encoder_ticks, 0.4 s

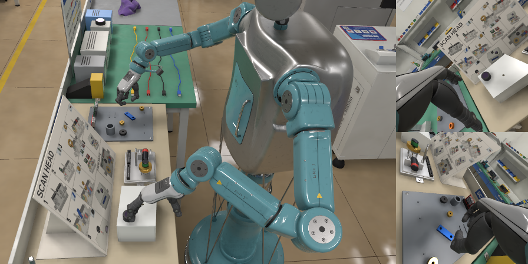R joints 19 54 -26 97 65 -51 -17, 467 -329 873, 0 0 -100, 83 56 0, 14, tips 17 26 106, 18 65 107, 6 43 73. L joints 9 59 -10 131 40 -76 37, 414 316 987, 1 0 -100, -100 6 -1, 96, tips 15 12 123, 21 -106 124, 4 -107 125. Torso joints 373. Base. Camera 478 917 1775, -19 -74 -64, -98 17 9
2270,2663,1747,3152,2784,1463,1857,14,17,26,106,18,65,107,6,43,73,2147,2718,1936,3541,2507,1178,2470,96,15,12,123,21,-106,124,4,-107,125,373,0,0,2048

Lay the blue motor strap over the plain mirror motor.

2266,2644,1737,3097,2806,1490,1795,14,17,26,107,18,68,108,7,43,74,2148,2718,1936,3541,2507,1178,2470,96,15,12,123,21,-106,124,4,-107,125,373,0,0,2048
